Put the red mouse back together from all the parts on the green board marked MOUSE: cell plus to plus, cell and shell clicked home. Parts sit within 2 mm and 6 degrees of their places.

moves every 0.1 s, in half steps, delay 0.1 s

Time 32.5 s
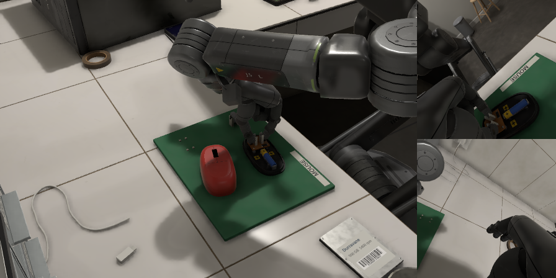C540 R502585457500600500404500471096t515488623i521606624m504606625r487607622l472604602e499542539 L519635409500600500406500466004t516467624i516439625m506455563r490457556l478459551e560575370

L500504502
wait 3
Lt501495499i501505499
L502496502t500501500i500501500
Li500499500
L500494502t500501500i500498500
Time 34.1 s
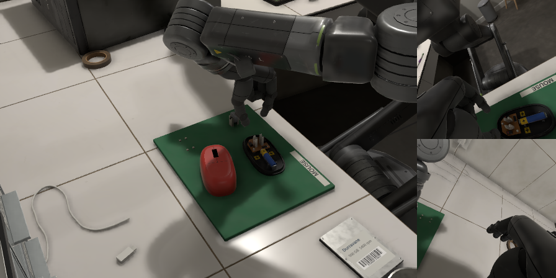C540 R502585457500600500404500471096t515488623i521606624m504606625r487607622l472604602e499542539 L517625412504600496421500438016t515475624i516431626m506456569r490459560l478460555e561570369

L486498525495440493500t500501500i499500500m500500502r500500502l500500502e509494494
L486496525495438493500m500500502r500500502
L486498525496438491500
L486498525496440491500m500500502l501500501
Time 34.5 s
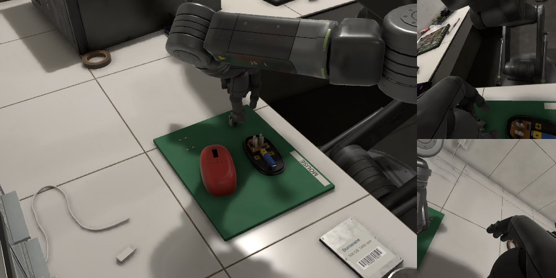C540 R502585457500600500404500471096t515488623i521606624m504606625r487607622l472604602e499542539 L514625417512599494456500410017t515475624i515431626m507456572r490459565l478460558e563570368

L486498525498440490500e518498489
L486498523500438490500e520494488
L488498523500438490500l500501501
L488498523500438490500
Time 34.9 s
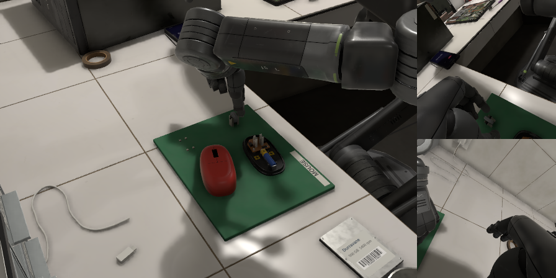C540 R502585457500600500404500471096t515488623i521606624m504606625r487607622l472604602e499542539 L511625422521598500499500400017t515476624i515431626m507456574r490459566l479460559e566570366

L488504523503440491500
L487510521504442491500
L492522514503460493500e517502491
L497526509502480498500e504504497
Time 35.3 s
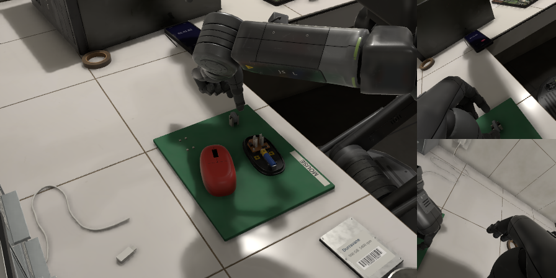C540 R502585457500600500404500471096t515488623i521606624m504606625r487607622l472604602e499542539 L508626427526596512541500409017t515476624i515431626m507456574r490459566l479461560e571570363

L499516504
hold
L502498502
hold
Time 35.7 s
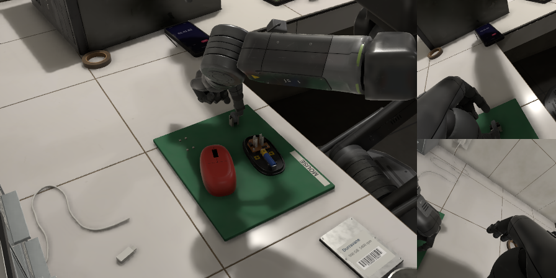C540 R502585457500600500404500471096t515488623i521606624m504606625r487607622l472604602e499542539 L508630428525596515549500413017t515476624i515431626m507456574r490459566l479461560e572570363

L502500502
L502510502500502500500
L502520502500504500500
L500524502
L500522500t500498500i500504500
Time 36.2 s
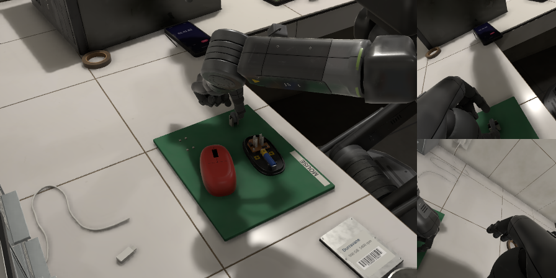C540 R502585457500600500404500471096t515488623i521606624m504606625r487607622l472604602e499542539 L508633428526596515548500412017t515476624i515431626m507456574r490459566l479461560e571572363

L502516500t500496500i500506500
L502508502t500496500i500506500
Lt500496500i501506500
L501500504t500496500i501506500
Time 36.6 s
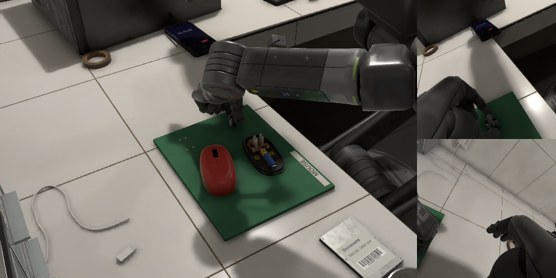C540 R502585457500600500404500471096t515488623i521606624m504606625r487607622l472604602e499542539 L508636427526596515548500412011t515472624i515436626m507456574r490459566l479461560e571574363

Lt500500499i500503499
Lt501495499i501506498m500500499l500500499
Lt501490498i502510497m500500497r500500497l501500497
Lt501488497i502511496
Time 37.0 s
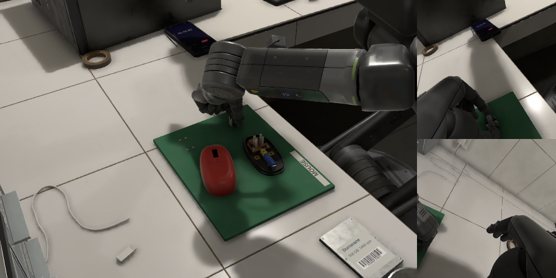C540 R502585457500600500404500471096t515488623i521606624m504606625r487607622l472604602e499542539 L508637428526596515548500412010t515472624i515438626m507456574r490459566l479461560e571574363

Lm500500497r500500497l501499497
Lt501488497i502512496m500500497r500500497l501500497
L502494502m500500497l500500498
L502480502i501512497m500500497r500500497l500500498
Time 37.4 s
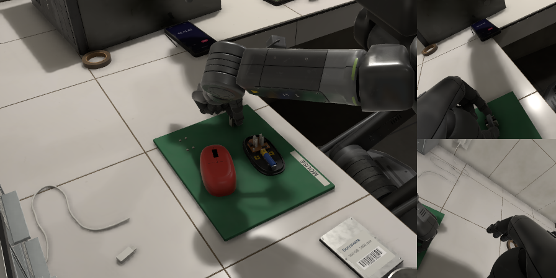C540 R502585457500600500404500471096t515488623i521606624m504606625r487607622l472604602e499542539 L508637428526596514548500412008t515471624i516439625m507456570r490460562l479461556e571574363

L502464500
L505446493500502500500m500500497r499499497l500499498e506474497
L511440482500504500500
L528456454498510500500m500500497l500499498
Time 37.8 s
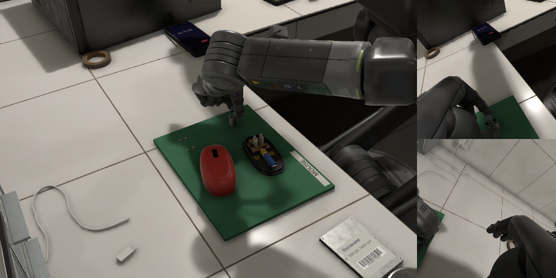C540 R502585457500600500404500471096t515488623i521606624m504606625r487607622l472604602e499542539 L508630427526596514547501412008t515471624i515439626m507456567r490459559l479460553e572571363

L544482429500516500500
L547504424500518498500m500499498r500499499l500499499
L539516436500516498500e532506488
L524522463500510500500e515504495
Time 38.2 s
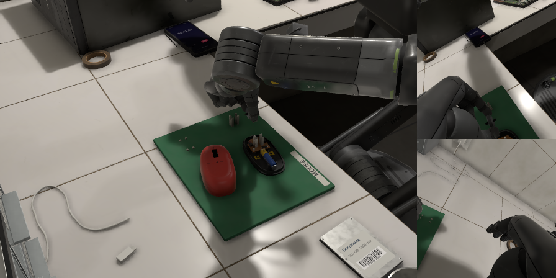C540 R503585457500600500404500471096t515488623i521606624m504606625r487607622l472604602e499542539 L516626414527596512539500408009t515471624i515439626m507455564r490459557l478459552e581570359

L508522486r500499499
L502514500
hold
hold
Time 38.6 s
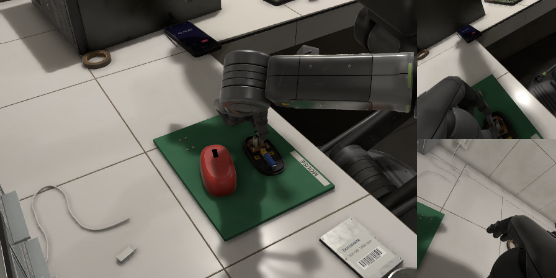C540 R502585457500600500404500471096t515488623i521606624m504606625r487607622l472604602e499542539 L519630409527596511535501406009t515471624i515439626m507455563r490458556l478459551e583571358

hold
L501500504
L499502504498498500500
L499506504
L500506502
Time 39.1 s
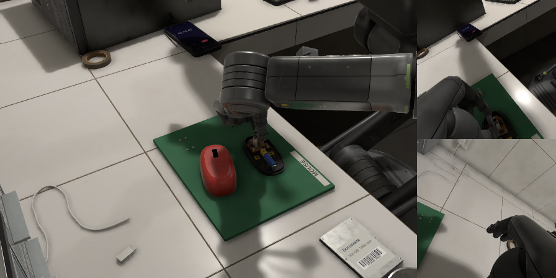C540 R502585457500600500404500471096t515488623i521606624m504606625r487607622l472604602e499542539 L518631409527596510536500407009t515471624i515439626m507455563r490457556l478459551e583571358

L502504502
hold
hold
L500504502
L500510502
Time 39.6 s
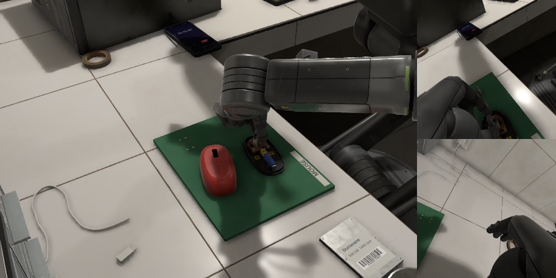C540 R502585457500600500404500471096t515488623i521606624m504606625r487607622l472604602e499542539 L518632409527596510536500407009t515471624i515439626m507455563r490457556l478459551e583572358

L500512502
L500508502
L500504502
L501502504t501491498i501509497
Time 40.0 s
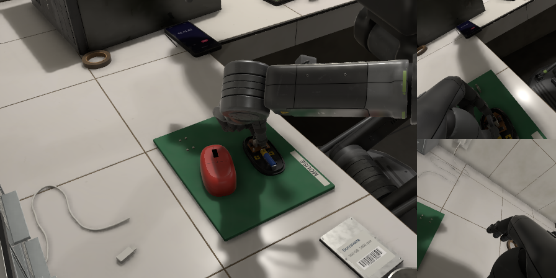C540 R502585457500600500404500471096t515488623i521606624m504606625r487607622l472604602e499542539 L518634409527596510536500407009t515471624i515439626m507455563r490457556l478459551e582573358

Lt500497499i500503499
L502498502t500501500i500499500
Lt500501500i500498500
L502494502t500501500i500498500
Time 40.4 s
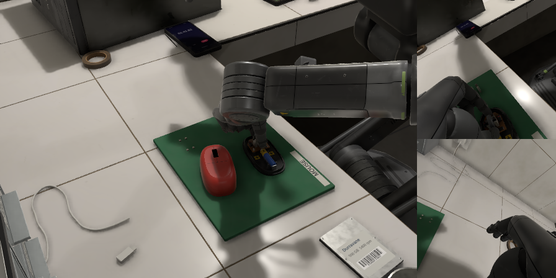C540 R502585457500600500404500471096t515488623i521606624m504606625r487607622l472604602e499542539 L518635409527596510536500407011t515472624i515438626m507455563r490457556l478459551e582573358

L500480502t500502500i500498500
L500464502500498500500t500502500i499498500
L495452497500486502500t500507500i499491500m500502503r500500503l500501502
L490452490499472504500t500512500i500486500m500501504r500501504l501502505
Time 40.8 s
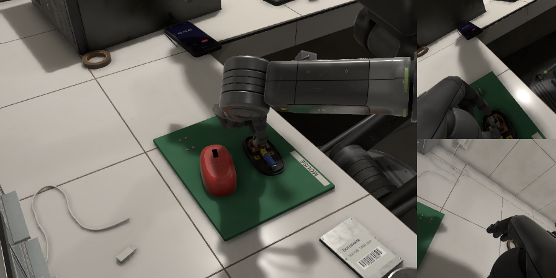C540 R502585457500600500404500471096t515488623i521606624m504606625r487607622l472604602e499542539 L518631409527596510536500407014t515474624i515436626m507455563r490457556l478459551e583572358

L483466483496458509500t500516500i500483500m500501507r500503504
L480486479494450509500t500518500i500483500m499500506r500502505e541484491
L478496478492444510500t500511500m499500506r500501505l500500502
L476498478490444510500t500505500r500499503
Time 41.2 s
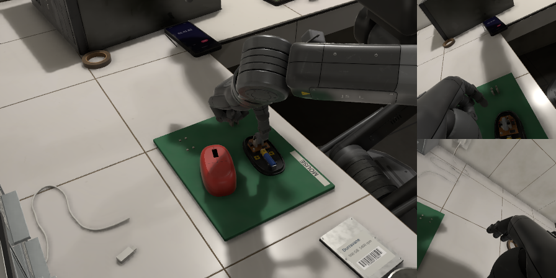C540 R502585457500600500404500471096t515488623i521606624m504606625r487607622l472604602e499542539 L515625405519597514560500420040t515491625i515416626m507456570r490460561l479461556e590569356

L476498480489444508500r500500502l500500502
L476496480489444508500m500500501r500500502
L476496480489444506500l500500502
L476496480489444504500
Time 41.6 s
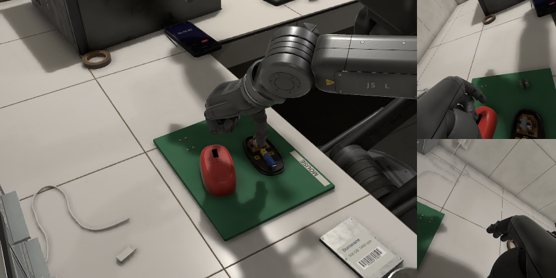C540 R502585457500600500404500471096t515488623i521606624m504606625r487607622l472604602e499542539 L509625400507599513587500451047t515496625i515411626m506456574r490460565l478461558e597567355

L476498480489444504500
L476498482487444504500e482486503
L474504482486444502500
L474510482488448500500
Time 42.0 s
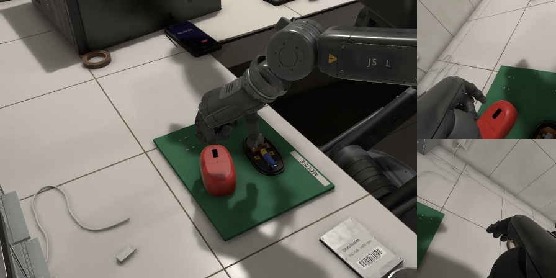C540 R502585457500600500404500471096t515488623i521606624m504606625r487607622l472604602e499542539 L503625396501600506599500488047t515496625i515411626m506456574r490460566l478461559e596565355

L484520489492464499500
L493524495496482501500
L500516500
L502504502
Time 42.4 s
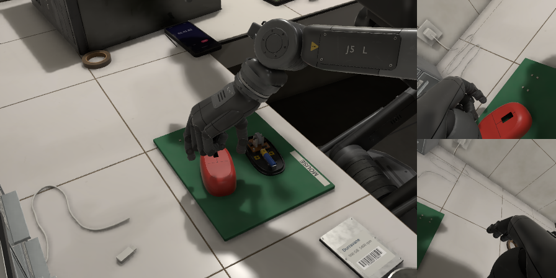C540 R502585457500600500404500471096t515488623i521606624m504606625r487607622l472604602e499542539 L499629393500600500599500515047t515496625i515411626m506456574r490460566l478461559e590565356

hold
hold
L500498502
hold
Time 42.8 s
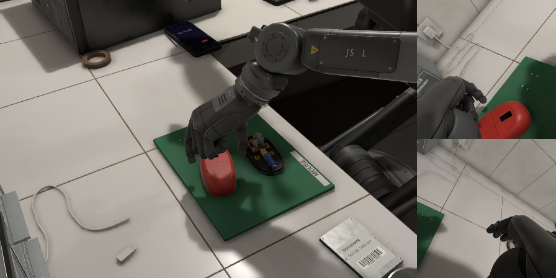C540 R502585457500600500404500471096t515488623i521606624m504606625r487607622l472604602e499542539 L500630393500600500599500515047t515496625i515411626m506456574r490460566l478461559e590565356

hold
hold
hold
hold
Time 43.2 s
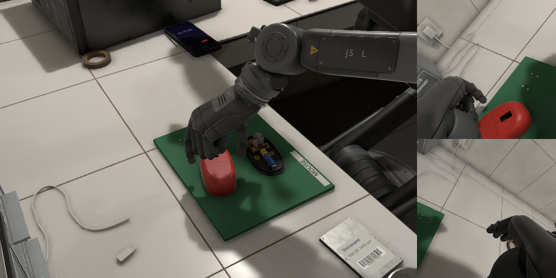C540 R502585457500600500404500471096t515488623i521606624m504606625r487607622l472604602e499542539 L499630393500600500599500515047t515496625i515411626m506456574r490460566l478461559e590565356

hold
hold
hold
hold
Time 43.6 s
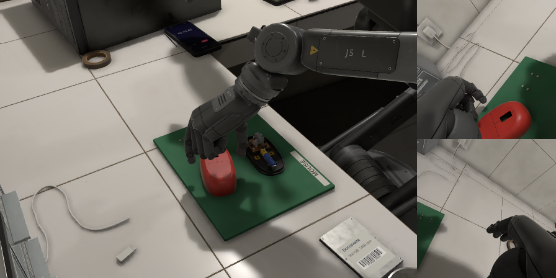C540 R502585457500600500404500471096t515488623i521606624m504606625r487607622l472604602e499542539 L499630393500600500599500515047t515496625i515411626m506456574r490460566l478461559e590565356

hold
hold
L502500502
L502506502500498500500
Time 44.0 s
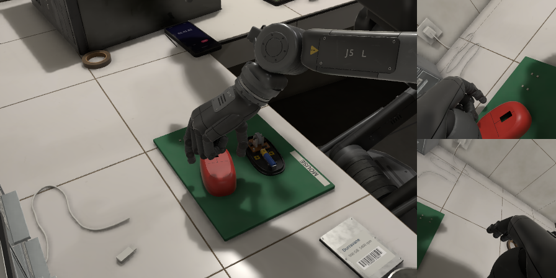C540 R502585457500600500404500471096t515488623i521606624m504606625r487607622l472604602e499542539 L499630393500600500599500515047t515496625i515411626m506456574r490460566l478461559e590565356

L503514504
L503516504
L502518502
L502518502
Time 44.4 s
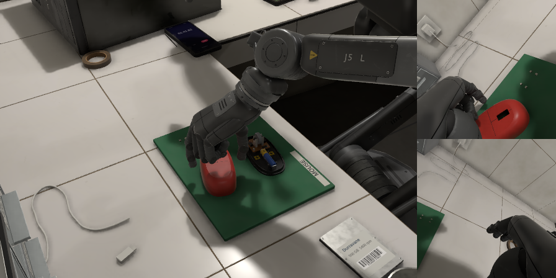C540 R502585457500600500404500471096t515488623i521606624m504606625r487607622l472604602e499542539 L500633393500600500599500516047t515496625i515411626m506456574r490460566l478461559e590567356

L501516504t500498500
L501512504t500496500i500502500
L500508502t500496500
Lt500496500i500502500
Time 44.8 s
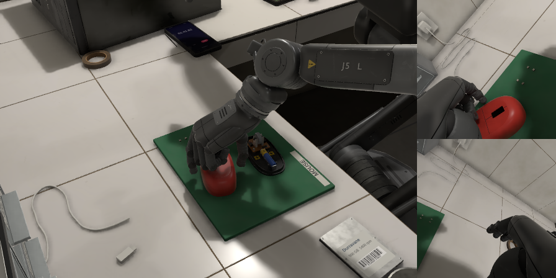C540 R502585457500600500404500471096t515488623i521606624m504606625r487607622l472604602e499542539 L500637393500600500599500516045t515494625i515411626m506456574r490460566l478461559e589568356

Lt500496500i500502500
Li500503500
Lt500497500
Lt500497500i500503500
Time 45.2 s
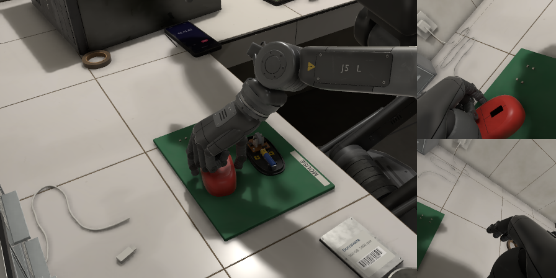C540 R502585457500600500404500471096t515488623i521606624m504606625r487607622l472604602e499542539 L500638393500600500599500516039t515490625i515414626m506456574r490460566l478461559e589568356

Lt500497500i500503500
Lt500497500i500503500
Lt500501500i501500500
Lt500490499i501510499m500500499r500500498l501500499
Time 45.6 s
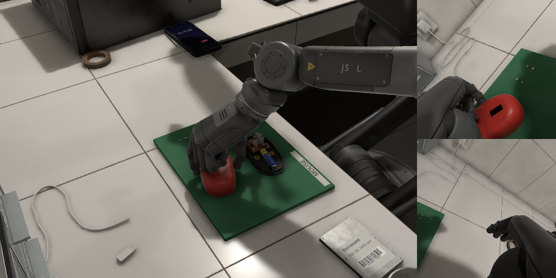C540 R502585457500600500404500471096t515488623i521606624m504606625r487607622l472604602e499542539 L500638393500600500599500516036t515488625i515417626m506456574r490460566l478461559e589568356

Lt501479497i502521497m500500497r500500497l501500497
Lt502471494i502527495r500500497
Lm500500497r500500497l501500497
Lt503470493i503530494m500500497r500500497
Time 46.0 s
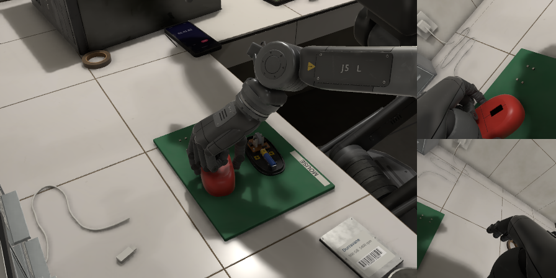C540 R502585457500600500404500471096t515488623i521606624m504606625r487607622l472604602e499542539 L500638393500600500599500516033t515485624i515419625m506456572r490460564l479461557e589568356

Lm500500497r500500497l500500498
Lt502471493m500500497r500500497l500500498
Li503529493m501500497l500500498
Lm501500497r500499497l500499498
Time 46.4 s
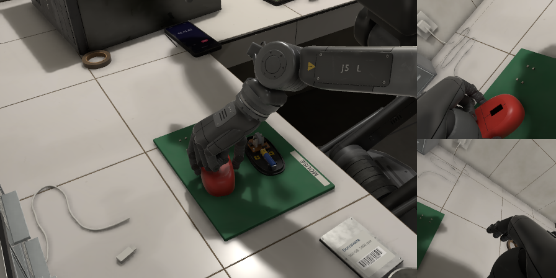C540 R502585457500600500404500471096t515488623i521606624m504606625r487607622l472604602e499542539 L500638393500600500599500516032t515485624i515419626m506456568r490460560l479461554e589568356

hold
Lm500500497l500499499
Lm500499498r499499499l500499499
L502486502
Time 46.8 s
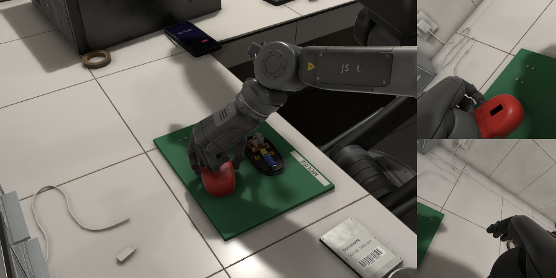C540 R502585457500600500404500471096t515488623i521606624m504606625r487607622l472604602e499542539 L500638393500600500599500516032t515485624i514420625m507456564r490459557l479460552e589568356

L502470502e504486499
L505450503r500499499l500499499e508476499
L507436507500498500500
L532446519500492500500
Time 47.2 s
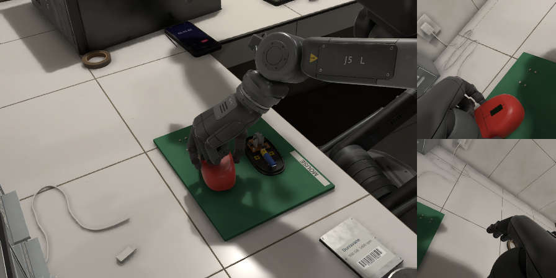C540 R502585457500600500404500471096t515488623i521606624m504606625r487607622l472604602e499542539 L500632393500600500599500516032t515485624i514420625m507455563r490458557l478458551e590566356

L566470537500484500500
L587490545500478500500
L594498548500476500500
L572514538500482498500e514502498
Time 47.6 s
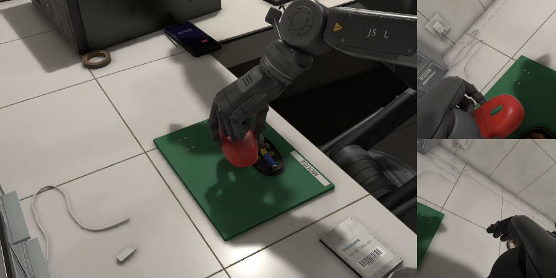C540 R502585457500600500404500471096t515488623i521606624m504606625r487607622l472604602e499542539 L512625399499600500597500526032t515485624i514420625m507455563r490458556l478458551e596565355

L538534522500490498500
L512540510
L503534506
L503520504
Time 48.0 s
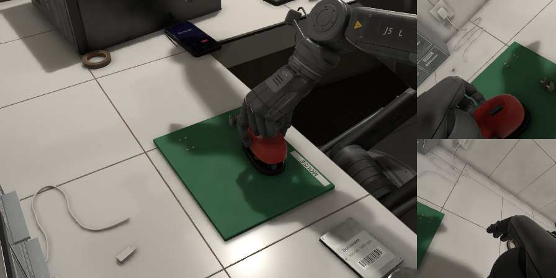C540 R502585457500600500404500471096t515488623i521606624m504606625r487607622l472604602e499542539 L521631403500600500594500535032t515485624i514420625m507455563r490458556l478458551e597567355

hold
hold
hold
hold
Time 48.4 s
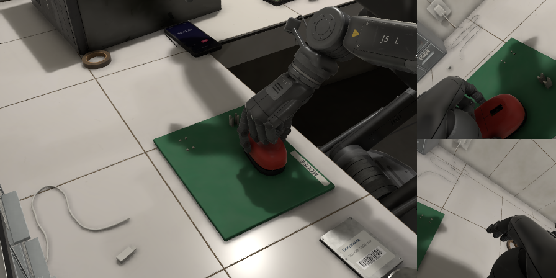C540 R502585457500600500404500471096t515488623i521606624m504606625r487607622l472604602e499542539 L522634404500600500594500534033t515485624i514419625m507455563r490458556l478458551e597568355

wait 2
L498496500
hold
Lt500470493r500499500
hold
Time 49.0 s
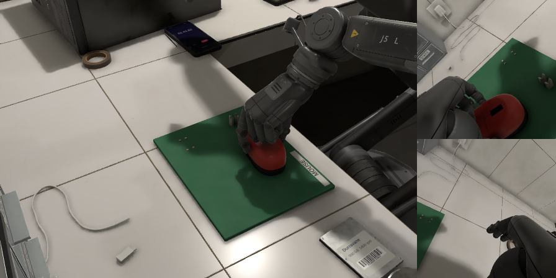C540 R502585457500600500404500471096t515488623i521606624m504606625r487607622l472604602e499542539 L521634403500600500594500534033t515485624i514419625m507455563r490458556l478458551e597568355

hold
L503500504
L503504504
L502506502
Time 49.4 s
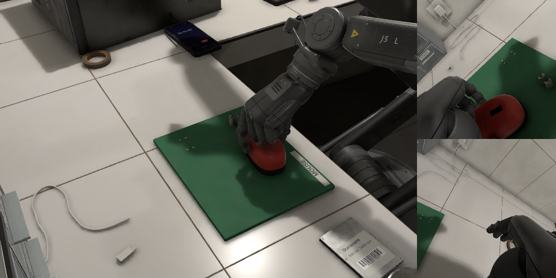C540 R502585457500600500404500471096t515488623i521606624m504606625r487607622l472604602e499542539 L521634404500600500594500534033t513485624i514419625m507455563r490457556l478458551e597568355

L502508502
L502510502
L500510502t503470493
L500510502
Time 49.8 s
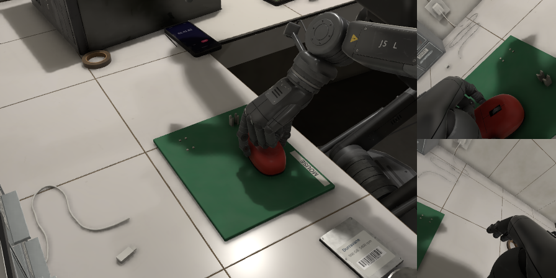C540 R502585457500600500404500471096t515488623i521606624m504606625r487607622l472604602e499542539 L522636403500600500594500534033t513485624i514419625m507455563r490457556l478458551e597568355

L500510502
L500514502
L502518502
L502522502
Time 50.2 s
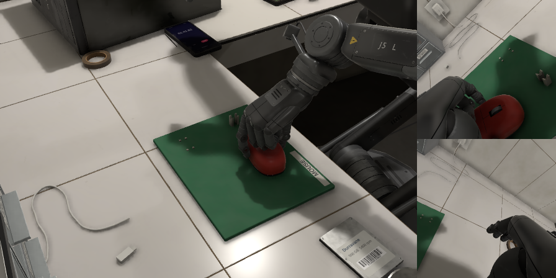C540 R503585457500600500404500471096t515488623i521606624m504606625r487607622l472604602e499542539 L521637404500600500594500534034t513486624i514419625m507455563r490457556l478458551e596569355

L502524502
hold
hold
L504514499
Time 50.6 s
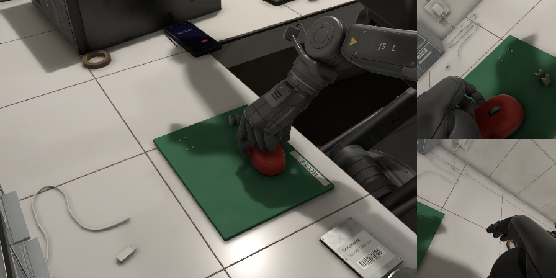C540 R503585457500600500404500471096t515488623i521606624m504606625r487607622l472604602e499542539 L521637404499600500594501534034t513486624i513419625m507455563r490457556l478458551e596569355

L504504499
L504494501
L502486502
L502482502
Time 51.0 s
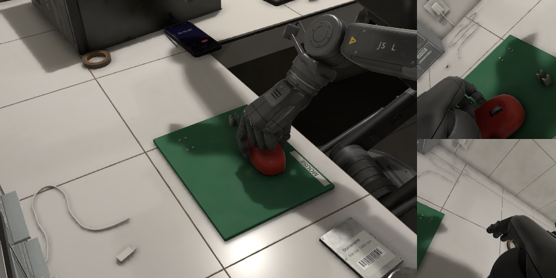C540 R502585457500600500404500471096t515488623i521606624m504606625r487607622l472604602e499542539 L521637404501600500594499534033t513486624i514420625m507455563r490457556l478458551e596569355

L503480504
L503486504
L500492502
hold
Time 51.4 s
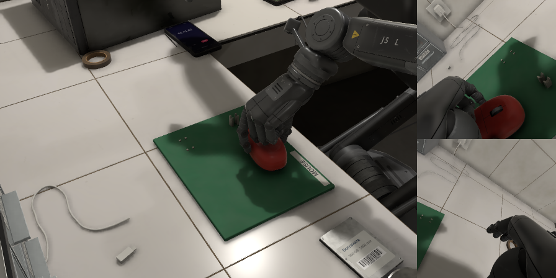C540 R502585457500600500404500471096t515488623i521606624m504606625r487607622l472604602e499542539 L522634404500600500594500534033t513486624i514420625m507455563r490457556l478458551e597568355

hold
hold
L500502502
L500506502
L500508502
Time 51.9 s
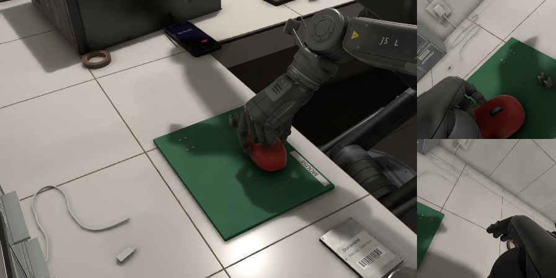C540 R502585457500600500404500471096t515488623i521606624m504606625r487607622l472604602e499542539 L521635403500600500594500534033t513486624i514420625m507455563r490457556l478458551e597568355

L503506504t503476496i503522497
L503504504t501492499i501508499
Lt500501500i499500500
L500500502t499501500i499499500
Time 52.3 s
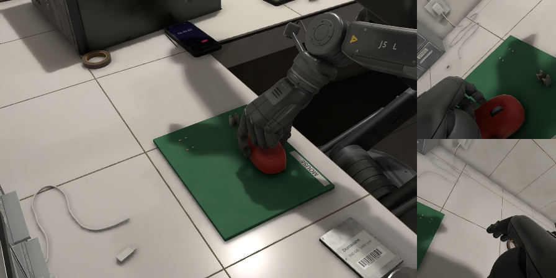C540 R502585457500600500404500471096t515488623i521606624m504606625r487607622l472604602e499542539 L522636404500600500594500534035t514487624i515418625m507455563r490457556l478458551e597569355

L500496502t500502500i500499500
L500482502t500502500i501498500e502488500
L502466502t500506500i500495500m500500502r500501501l500501501
L502450502t501508500i500493500m500501505r500500503
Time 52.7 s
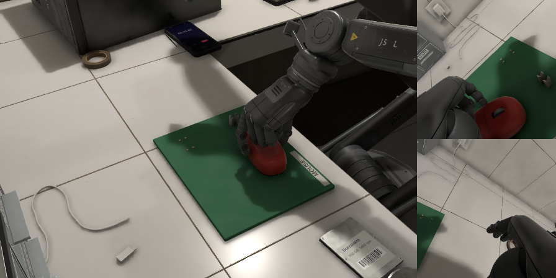C540 R502585457500600500404500471096t515488623i521606624m504606625r487607622l472604602e499542539 L521634404500600500594500534039t513490624i514416625m507455563r490457556l478458551e597568355

L506438499t501506500i500496500m500500506r500501504l500501504
L512430490t501502500i501498500m499500506r500502507l501503505
L525432479t501500500m499500505l501502505
L537434471m500501504r500501505l501501504
